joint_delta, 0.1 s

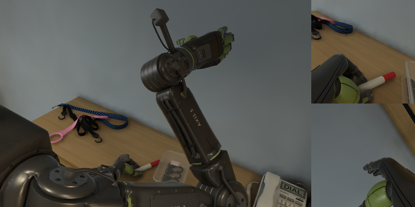R joints 64 39 -21 131 13 -91 110, 514 -232 1353, 88 46 -13, 48 -83 30, 96, tips 15 -12 123, 21 106 124, 4 106 125, -13 107 122, -28 104 102. L joints 15 -1 -59 89 -45 -74 134, 475 -69 798, 62 -45 -64, -62 -79 -4, 7, tips 17 -29 124, 16 -58 126, 7 -45 63, -10 -43 56, -22 -41 51. Torso joints 437. Camera -91 -451 1535, 74 42 -53, 53 -85 6

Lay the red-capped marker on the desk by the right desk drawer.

R499500500500499500500500 L500500500499500500500493t500494498i501508498m500500500r500500501l500500500
